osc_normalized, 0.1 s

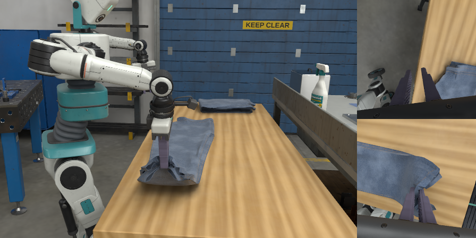R 209 -559 130, 11 20 -97, -44 -87 -23, 9. L 445 363 181, 14 -2 -99, 98 -15 14, 25. Base. Camera -117 -1440 517, 37 89 -26, 92 -38 1

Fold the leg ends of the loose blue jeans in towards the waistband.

[0.024, 0.040, 0.060, -0.013, -0.002, 0.000, 0.89, 0.000, 0.000, 0.000, 0.000, 0.000, 0.000, 0.61, 0.000, 0.000, 0.000]
